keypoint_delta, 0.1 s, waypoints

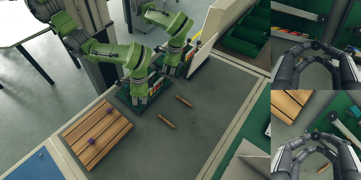R -16 549 325, 0 100 0, 4 0 100, 17, tips 18 -17 146, 18 16 146, -18 6 142, -18 -5 142. L 133 549 471, 0 100 0, 51 0 86, 17, tips 18 16 147, 18 -17 146, -18 -5 142, -18 6 142. Base. Camera 1492, -6 82 57, 100 7 0

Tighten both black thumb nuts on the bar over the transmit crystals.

R498500494493500516506500484t500515494i500479491m500491495r500509495 L498500496498500483501500516t500484494i500522491m500510496r500491496 B500500500
